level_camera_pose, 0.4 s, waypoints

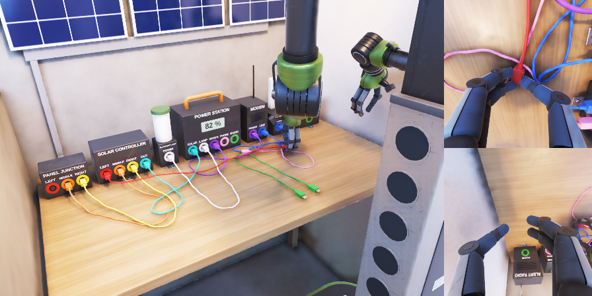R 477 434 1126, -8 99 15, -88 0 -47, 30, tips 0 -24 145, 12 23 147, -12 23 146. L 221 565 1127, -2 100 0, -26 0 97, 5, tips 0 11 142, 12 -14 147, -12 -8 145. Base. Camera 584, -2 45 89, 100 4 0
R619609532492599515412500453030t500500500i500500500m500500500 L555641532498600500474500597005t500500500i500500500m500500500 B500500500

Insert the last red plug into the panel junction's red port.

L555638532498600500474500597000t500467477i500535480m500528483
